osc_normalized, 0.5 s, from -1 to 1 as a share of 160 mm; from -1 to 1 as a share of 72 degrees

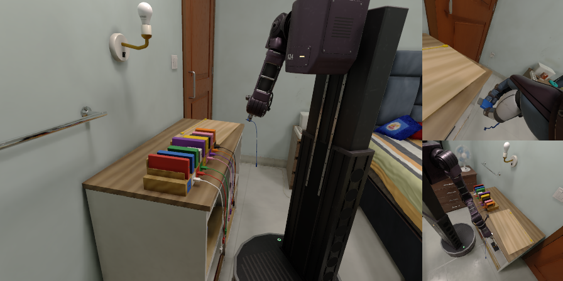R 2 -542 877, 27 -14 -95, -46 -89 0, 10, tips 12 27 105, 20 49 106, 6 51 106, -9 36 47, -18 35 43. Base. Camera 593 664 1214, -26 -90 -34, -96 27 3

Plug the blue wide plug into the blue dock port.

[-0.004, -0.008, -0.002, 0.000, 0.000, 0.000, 1.00, 0.008, 0.002, -0.002, 0.000, 0.000, 0.000, 0.000, 0.000, 0.000, 0.000, 0.000, 0.000, 0.000, 0.000, 0.000, 0.020, 0.059, 0.005]
